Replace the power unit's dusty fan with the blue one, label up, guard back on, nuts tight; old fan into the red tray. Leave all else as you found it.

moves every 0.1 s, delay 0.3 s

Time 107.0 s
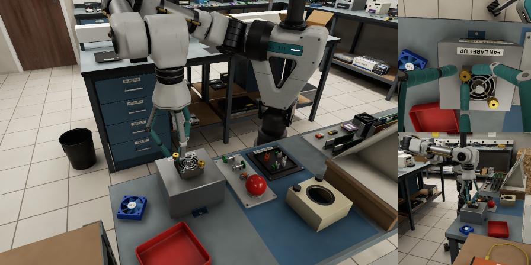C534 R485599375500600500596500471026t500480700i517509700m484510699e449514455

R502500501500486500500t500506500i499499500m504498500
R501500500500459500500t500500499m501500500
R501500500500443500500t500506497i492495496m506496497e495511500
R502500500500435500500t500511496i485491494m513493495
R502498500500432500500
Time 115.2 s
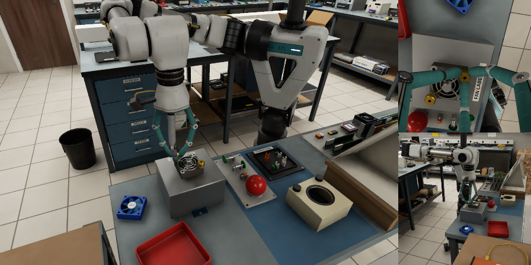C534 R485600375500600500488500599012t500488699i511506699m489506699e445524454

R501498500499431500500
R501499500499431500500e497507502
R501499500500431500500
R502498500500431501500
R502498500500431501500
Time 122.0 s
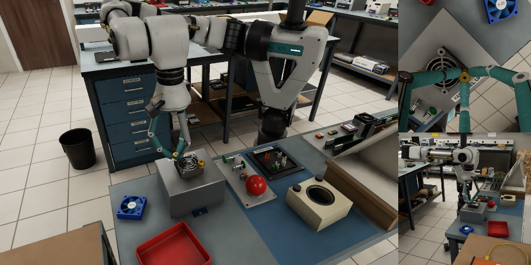C534 R485599375501600500432500574012t500488699i511506699m489506699e444527454

R501498500500431500500
R501498500499431500500
R501498500500431500500i483490493
R501499500500431500500e498508500
R502499500500432500500i483491493m516490493
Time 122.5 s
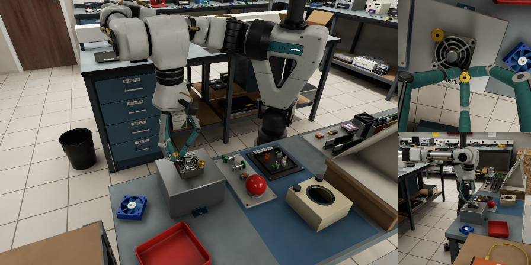C534 R485599375500600500405500468012t500488699i512505699m490507699e444530453

R502499500500440500500
R502499500500451500500
R502497500500469501500e499501502
R502495500
R502493500
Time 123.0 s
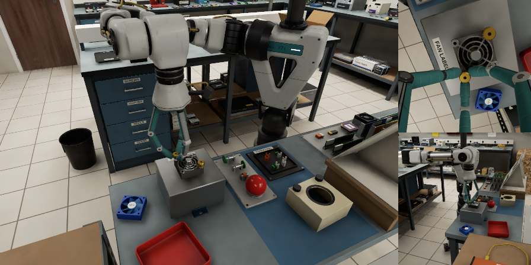C534 R485599375501600500467500406012t500488699i511506699m490507699e443533453

R502493500
hold
hold
R501498501
hold
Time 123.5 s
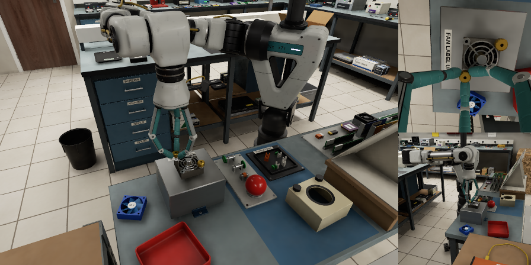C534 R485598375500600500493500400012t500488699i511506699m490507699e443532453

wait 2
R501496501500503500500t500512496i484491493m515490493
R498493502500507500500t500510496i486493494m513491494
R494495504500516500500t500509497i488493495m511492495
R490501506500524500500t500508498i489494496m511493496
R486509508500533500500i490494496m510494496
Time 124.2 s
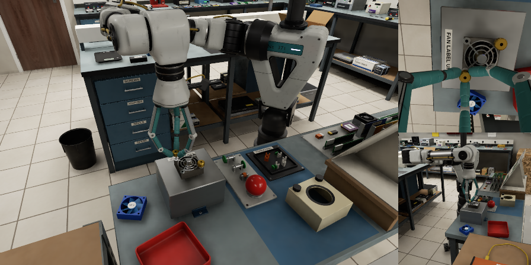C534 R485597375500600500492500400012t500488699i511506699m490507699e443532453

R484514508500536500500t500507498e493507517
R486518507500531500500i491494496m510495496e494506515
R491520505500522500500i491494497
R496517503500512500500m509495497
R499512501i491495497
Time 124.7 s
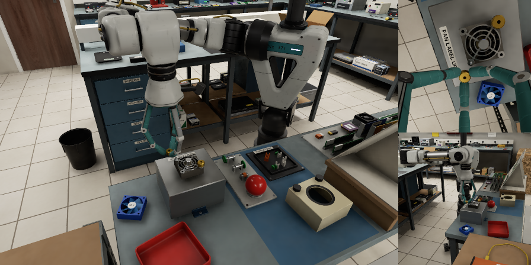C534 R480598377500600500457500410013t500487700i511507699m489506699e442533457

R501505501m508495497
hold
hold
hold
Rt500503499i495497498m504497498
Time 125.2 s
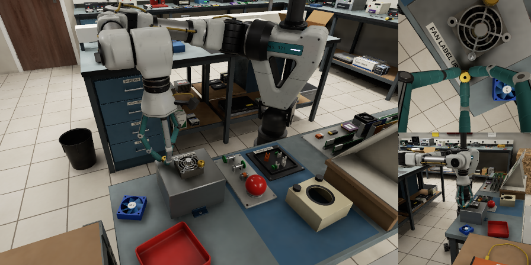C534 R477605378500600500439500420013t500487699i512507699m489507699e440535459

Rt500500501i500500501m500500501
Rt500499500i501500500m499500500
Rt500499500i501501500m499501500
Rt500498499i502501499m498501499
Rt500497500i502501500m498501500
Rt500495500i503502500m496502500
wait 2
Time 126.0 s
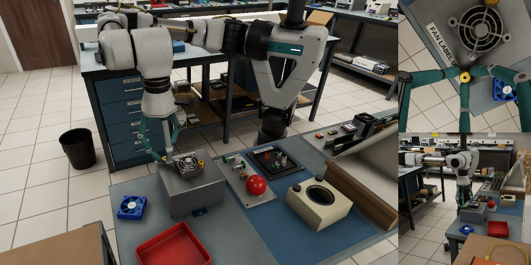C534 R477605378500600500440500420018t500485700i514508700m487508699e440535459

hold
R501495500
R501488500
R502480500500503500500
R503474500500508500500
R505473499500518500500
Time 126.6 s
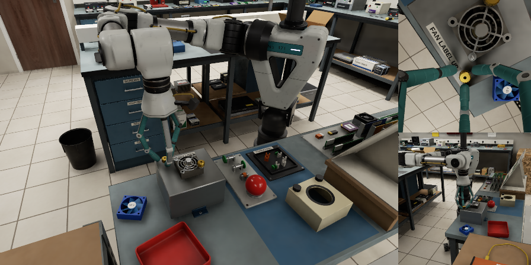C534 R477605378500600500440500420026t500480700i517510700m483510700e441535459

R507476498500532500500
R510480497500545500500e505487496
R512483496500556500500
R513486495500561500500
R513489495500564500500e506488493
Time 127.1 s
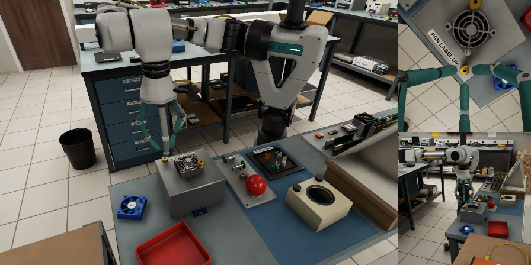C534 R478596378500600500425500434026t500480700i517510700m483510700e442531459

R513492495501565500500e505488495
R513493495500566500500e506488494
R513494496500566500500e506489494
R513494495500566500500e506488495
R513495495500565500500
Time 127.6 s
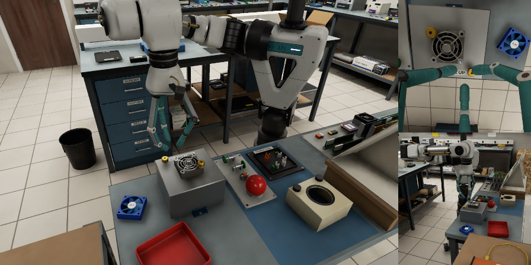C534 R483590376500600500401500517026t500480700i517510700m483510700e444525456

R513495495500565500500
R513497496500565500500
R513497495500566500500e507487496
R513497495500566500500
R513497495500566500500
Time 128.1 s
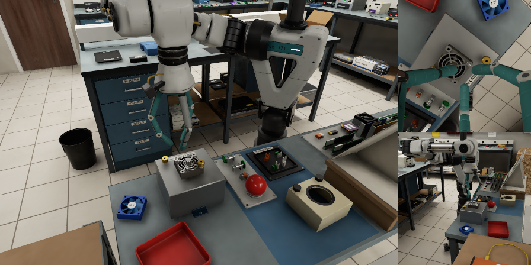C534 R488589374500600500460500592026t500480700i517510700m483510700e447519453

R514498495500566500500
R513499496500565500500e509487495
R513499495500565500500e510485495
R513501496500565500500e510486495
R513502495500566500500e510487494
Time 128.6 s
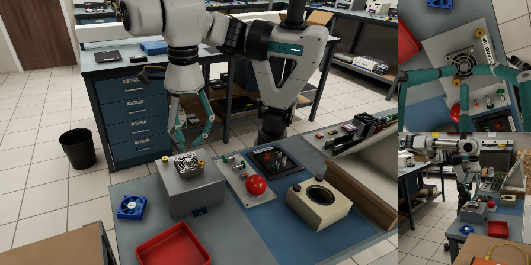C534 R493588372500600500555500584026t500480700i517510700m483510700e451514450

R513504495500566500500e510488494
R513507495500562500500e509489495
R511510496500556500500e509491494
R509514497500545499500
R506519498500532499500
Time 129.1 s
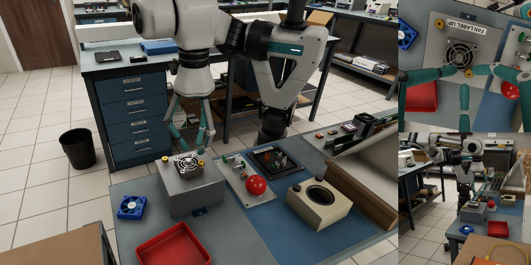C534 R498589369500600500600500501026t500480700i517510700m483510700e456507447

R505521499500518500500t500506500i495497500m504498500
R503520500500508500500
R503515501t500506500i495497500m504497500
Rt500506500i495497500m504497500
Rt500501500i495497500m505497500
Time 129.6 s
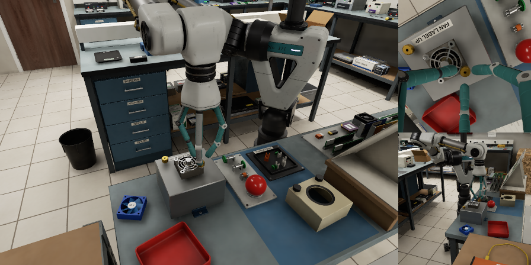C534 R501596368500600500581500442023t500482700i515509700m484509700e459505444

R501500500t500505497i494497497m507496497
Rt500511495i488493494m513493494
Rt500516494i483490492m518490492
R501499500500493500500
R501499499500479500500t500514496i483491493m516489493
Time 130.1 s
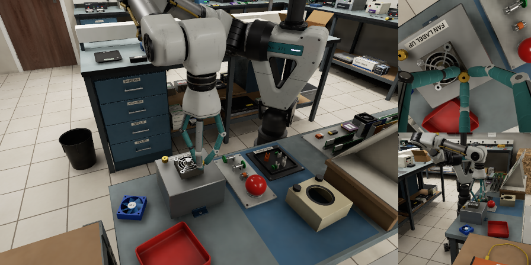C534 R502600368501600500580499440014t500486700i511506700m488507700e459506444

R501499499500462500500m516488493
R501499499500447500500i483492493
R502499500499437501500e492515499
R502499499499432500500
R502499500499431500500i484489493m517491493
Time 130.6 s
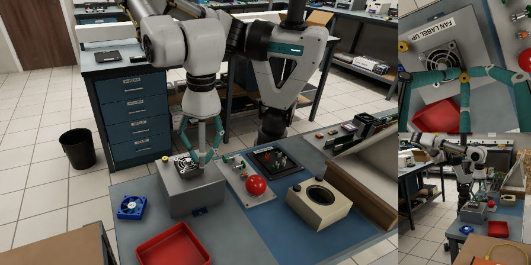C534 R502600368501600500591499458012t500487699i510505699m489507699e458508443

R502499499500431500500e493515499
R502499500500431501500i485488493m518493493
R503499500500431501500
R503499500500431500500
R502499500500430500500e494513500
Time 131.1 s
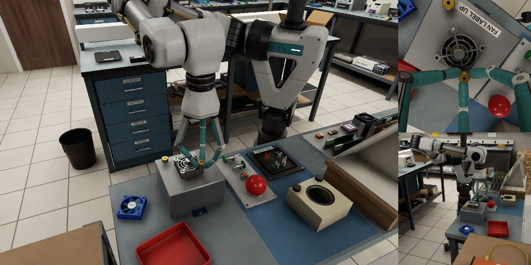C534 R501600368501600500585499552012t500488699i509508699m488505699e454514443

R502499500500430500500
R503499500499431500500
R503499501500431500500
R502499501500431500500i484487493e496513499
R502499501500431500500
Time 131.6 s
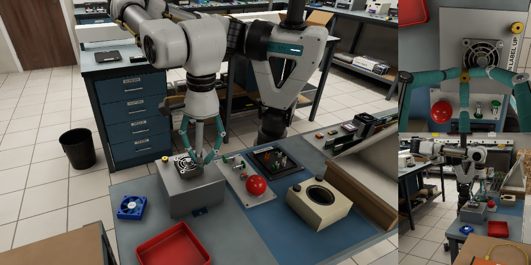C534 R501600368500600500498500600012t500488699i510507699m488506699e453520442

R502499501500431500500
R502499501500431500500e495512500
R502499501500430500500
R502499501500430500500
R502499501500431500500e497510500
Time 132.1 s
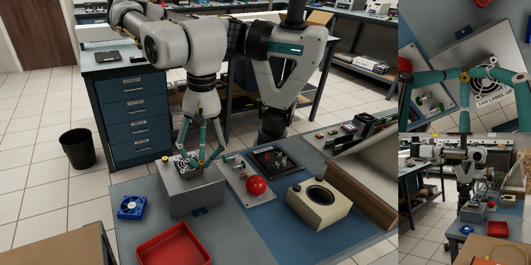C534 R502600368500600500408500539012t500488699i510507699m489507699e451526441

R501499501500431500500
R501499500500431500500
R501499500500431500500e497509501
R501499500500431500500
R501499500500436500500
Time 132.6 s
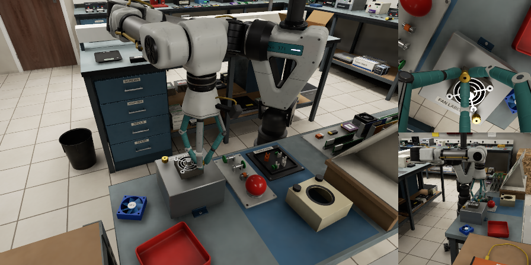C534 R502600368500600500414500449012t500488699i511507699m489507699e450529440

R502499500500445500500
R502499500500460500500
R501499500500477500500t500513495i484487492m518492492
hold
hold
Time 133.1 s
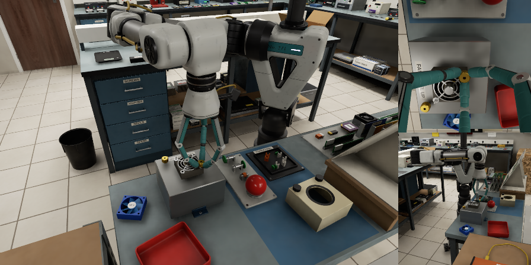C534 R502600368501600500501500400012t500488699i510506699m489507699e449533440

hold
R502499501
Rt500507498i491494497m509496497
R502498501t500499500i500500501m500499500
Ri501500500m499500500
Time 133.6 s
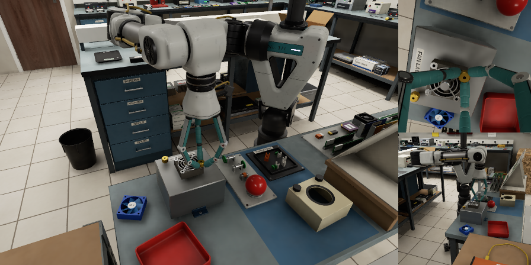C534 R502600368501600500515500401013t500487699i511506699m489507699e449534439

R502498500t500498500i501500500m499501500
R501497500500508501500t500498500i502500499m499501499e500495502
R501497500500521501500t500498500i502501500
R501497500500538500500t500497500i503502500m498501500
R502498501500553500500i503502500
R501499501500563500500t500498500m498501501e499495504
R502499500500567500500
R502498500500568500500t500499500i501501500
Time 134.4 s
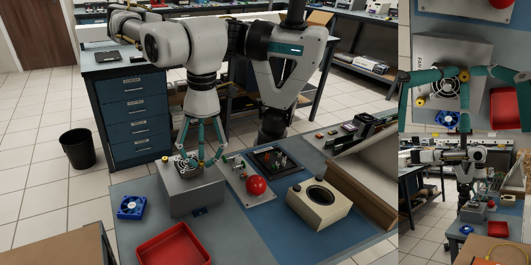C534 R502599368500600500493500400020t500483699i514508700m486508698e450532440

R501499500500569500500m499500500e501490503
R501498501500569500500
R502498501500569500500
R502500501500569500500
R501500500500569500500e503492501
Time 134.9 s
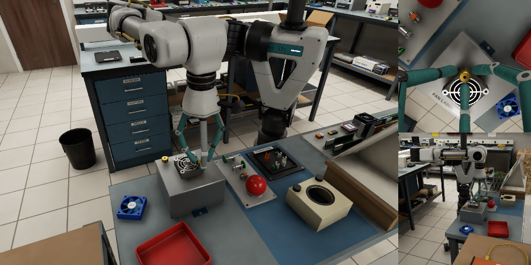C534 R502599368501600500413501450025t500481699i517510700m484509699e450529440

R501499500500569500500
R502498500500569500500
R502498500500569500500e503488503
R502499500501569500500
R502499501501569500500
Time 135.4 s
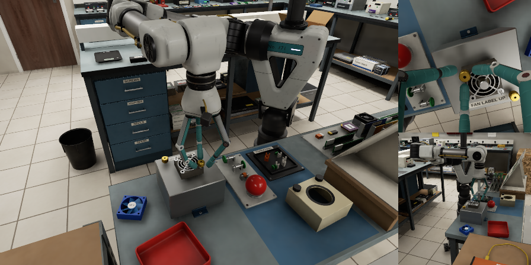C534 R502599368501600500413501550026t500481699i517510700m483509699e451524441

R501499500500569500500
R501499501500569500500
R501498501500569500500e505487502
R502499501501569500500
R502499500501570500500
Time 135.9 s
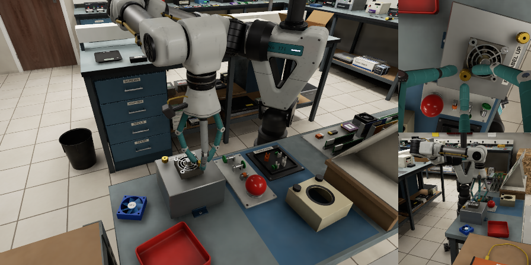C534 R502599368501600500499500600026t500481699i517510700m483509699e453519442

R501499500500570500500
R501499500500569500500e506486502
R501499500500569500500
R502500500501569500500
R502501500501564500500t500505500i495497500m504498500
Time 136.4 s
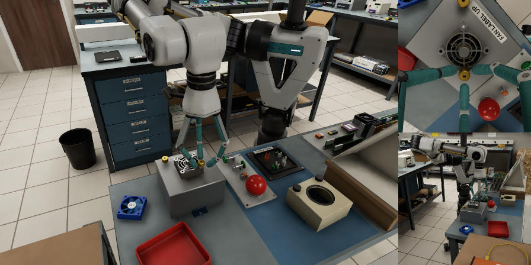C534 R502599368501600500586499551026t500481699i517510700m483509699e455514443

R501501500500555500500
R501501500t500505500i495497500m504498500
R501500501500502500500t500500501i495497500m504498500
R502500501500471500500t500499500i499500500m504498500e496507500
R501500500500449500500t500504498i496498498m503498498
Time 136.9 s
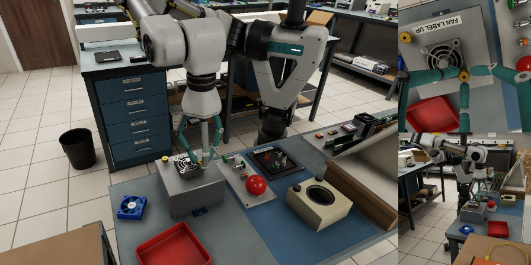C534 R502600368501600500590499457018t500484699i513508700m486508699e458508443

R501499501500437501500t500510497i490494496m509495496
R501499501500433501500t500514495i484490493m516492493
R501499500500432500500t500512496i485489493
R502498500500431500500t500513496i484488493m518491493e493516498
R502498500500431500500
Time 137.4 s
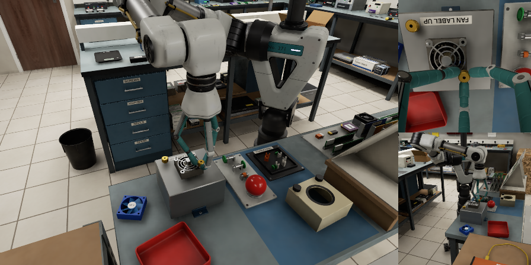C534 R502600368501600500600499493014t500486699i511507699m488506699e457510443

R502498500499431500500t500512496m518492493
R502498500499431500500e494512501
R502499500499431500500
R502498500500431500500
R502498500500431500500
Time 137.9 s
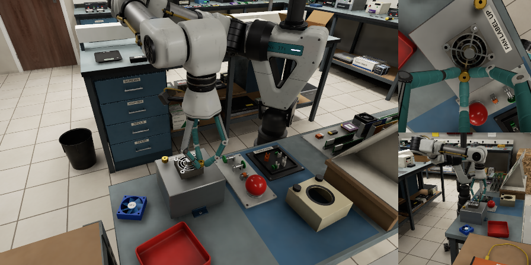C534 R502600368500600500557499582012t500487699i510507699m489506699e454517442

R502498500500430500500e495512500
R502499500499430500500
R502498500499431500500
R502499500500431500500
R502499500500431500500e496510500
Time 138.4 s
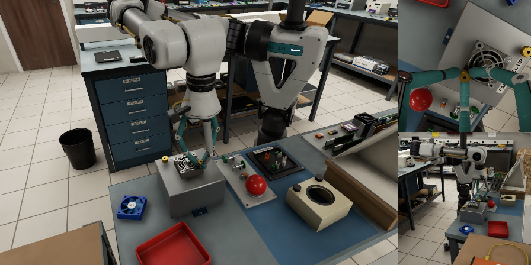C534 R502600368501600500448500586012t500487699i510507700m489506699e452523441

R502498500500431500500i482489492m517492493
R502498500499431500500
R502498500499431500500
R502498501499431500500e497510500
R502498501500431500500
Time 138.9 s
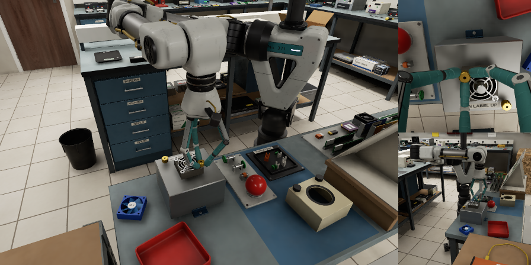C534 R502600368500600500400500509012t500488699i510507699m489506699e451526441

R502499500500430501500
R502499500500430500500e499508498
R502498501500436500500
R502498500500445500500
R502498500500460500500t500510497i487489494m515495495
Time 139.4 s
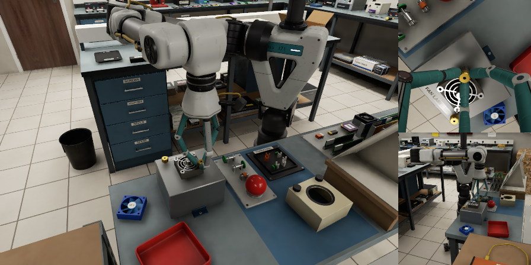C534 R502600368501600500442500419012t500488699i509508699m489506699e450531440

R502499500500478500500t500508498i489491495m513497496
R502499501500491500500t500509497i487490494m515495495
Ri488491495
Rt500510496i486490494m516494494
Rt500511496i484489493m518493493
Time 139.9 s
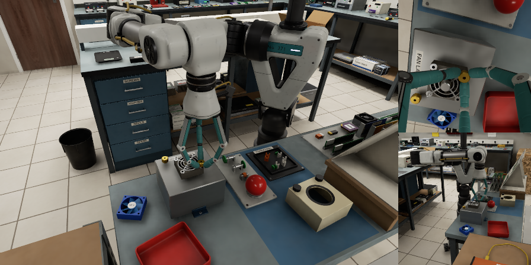C534 R502600368501600500512500401013t500487699i510507699m489507699e450533440

R502498500t500506498i492495497m509496497
Rt500500501i500500501m500500501
R502497500t500499500i501500500m499500500
Rt500498500i501500500m499501500
R501497500500508501500t500498499i502501499m499501499
R501497500500521501500t500498500i503501500m498502500
R501497501500537500500t500498500i503502500e500494503
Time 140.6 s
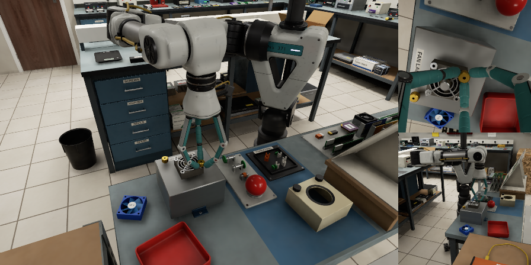C534 R502599368501600500514500401016t500486699i511508700m487507700e449533440

R501498501500552500500t500498500i504501500m498501500
R501498501500563500500t500498500
R502499500500568500500m499501500
R502499500500569500500e500493503
R501499500500569500500t500499501
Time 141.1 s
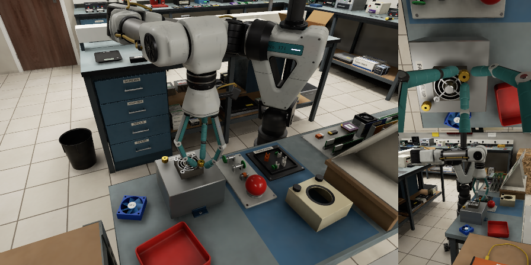C534 R502599368500600500477500403023t500483699i515510700m485509700e450531440

R501499501500569500500
R501498500500569500500e501490504
R502499501500569500500
R502499501500569500500
R502499500500569500500
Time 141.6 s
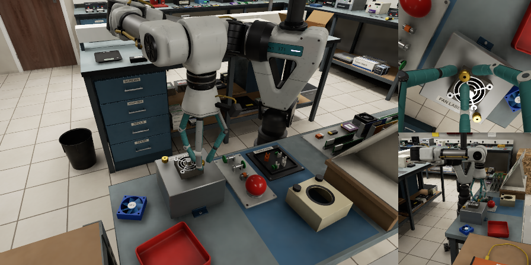C534 R502599368501600500402501480026t500480700i516510699m484510699e450527441

R501499500500569500500e502490503
R501498500500569500500
R502499501500569500500
R502499501501569500500e503491501
R501499500501569500500
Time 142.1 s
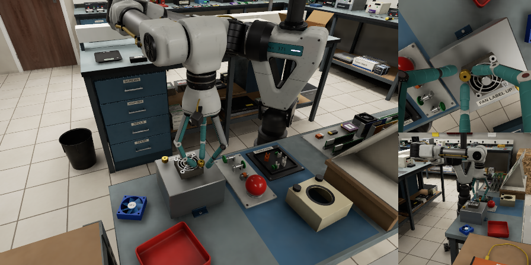C534 R502599368501600500426500567026t500480700i516510699m484510699e451523441

R501499500500569500500e504487503
R502499501500569500500
R501499501500569500500
R501499500500569500500
R501499500500569500500e506486502
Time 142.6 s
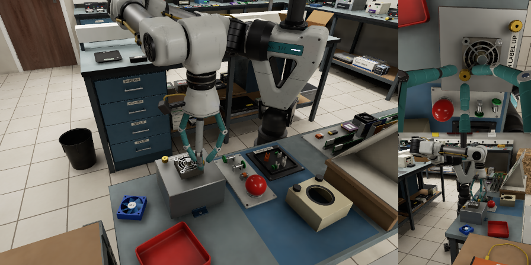C534 R502599368501600500520500598026t500480700i516510699m484510699e453518442

R502499500501569500500
R502499500501569500500
R502500500500570500500
R501501500500565500500t500506500i496497500m504497500
R501501501500555500500e506488502
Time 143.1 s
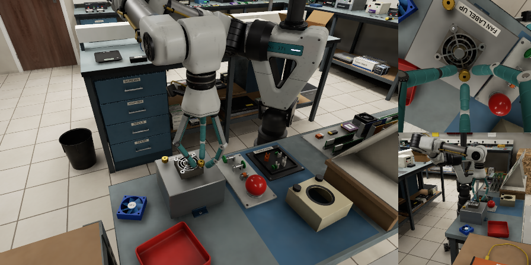C534 R502599368501600500595500532026t500480700i516510699m484510699e456512443

Rt500506500i496497500m504497500
R501500500500501500500t500501499i496498500m504498500
R502499500500471500500i495498500m501500500
R501499500500450500500t500506498i496498498m504498498
R502499500500438500500t500511497i491494496m510494496
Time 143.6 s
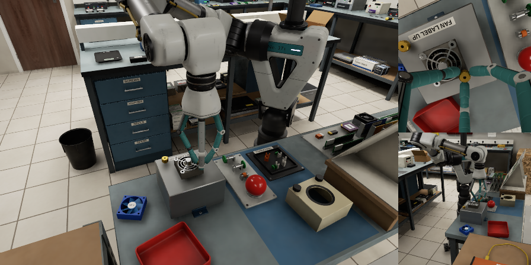C534 R502599368500600500586500448016t500486700i513507700m487507700e459506444

R501499500500433500500t500513497i490492495m513493495
R502499501500431500500t500512496i488491495m513493495e492516499
R502499501499431500500t500513496i487490494m514492494
R502499501499431500500t500514495i485489493m516490493
R502499501499431500500i484488493e494513500
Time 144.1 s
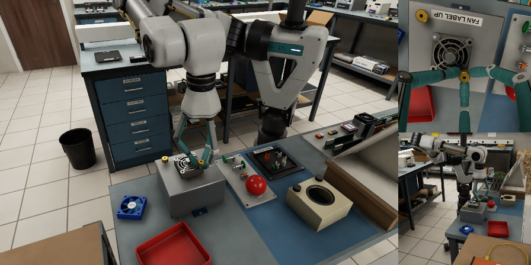C534 R502600368501600500599499513013t500487699i511507699m489506699e456512443

R502499500500431501500
R502499500500431501500m516490493
R502499500500431500500
R502499500500431500500
R502499501499431500500e496513499
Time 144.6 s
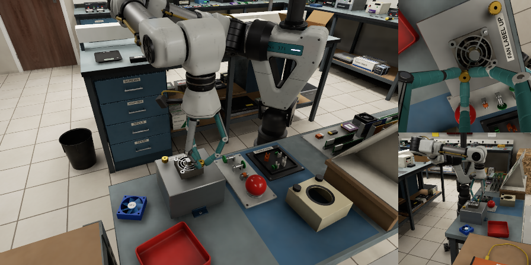C534 R502600368501600500539500592012t500488699i511507699m489506699e453517442

R502499501499430500500
R502498501500430500500
R502499500500431500500e497510499
R502499500500431500500
R502498500500431500500
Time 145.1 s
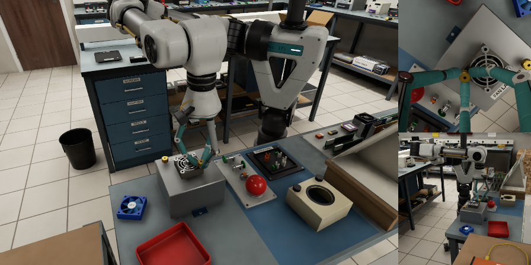C534 R502600368500600500440500580012t500488699i511507699m490507699e452523441

R502499500500431500500
R501499500500431500500
R502499501499431500500e497510500
R502499500499431500500i485487492
R502499500500431500500
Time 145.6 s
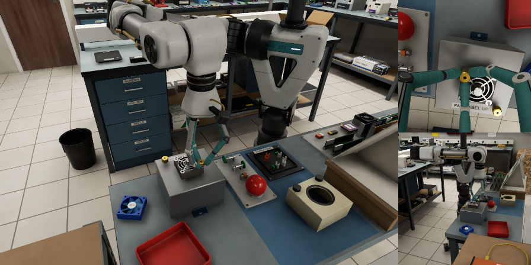C534 R502600368500600500401500488012t500488699i511507699m489507699e451527440

R502499500500430500500e498507500
R502499500500435500500
R502498500500444500500
R502498501500460500500
R502499500500478500500
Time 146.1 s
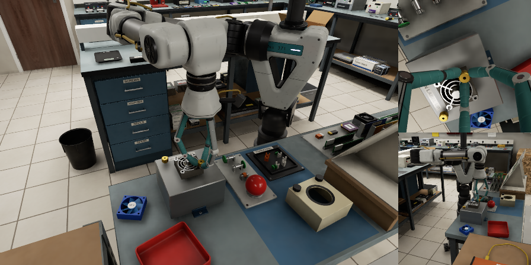C534 R502600368501600500470500405012t500488699i510506699m489506699e450531440

hold
hold
hold
hold
R502498501t500507498i493494497m509495497
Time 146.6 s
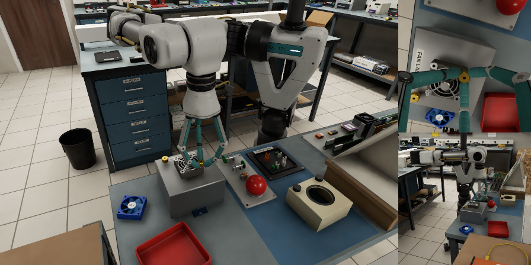C534 R502600368501600500514500401012t500488699i510506699m489506699e450533440

Rt500501500i500500501m500500501
R502497501t500499500i501500500m499500500
R501497500500502501500t500498500i501500500m499501500
R501497500500514501500i502501499m499501499
R501497500500529500500t500498499i502501499m498501499
R501498501500546500500t500497500i503502500
R501498501500558500500t500497500m498501500e500494503
R502499501500565500500t500498500i502501500
